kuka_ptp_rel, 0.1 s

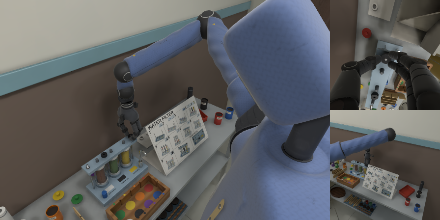R joints 118 57 -131 117 -68 6 -29, 651 -400 1064, 0 1 -100, -100 8 0, 17, tips 0 -20 175, 15 19 177, -15 19 177. Torso joints 842. Base. Camera 148 288 1822, 33 -74 -58, -91 -42 2

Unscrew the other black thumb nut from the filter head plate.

PTP_REL {A1 0.09, A2 -0.11, A3 -0.20, A4 -0.03, A5 0.10, A6 0.10, A7 -10.18}
GRIP(1.8)
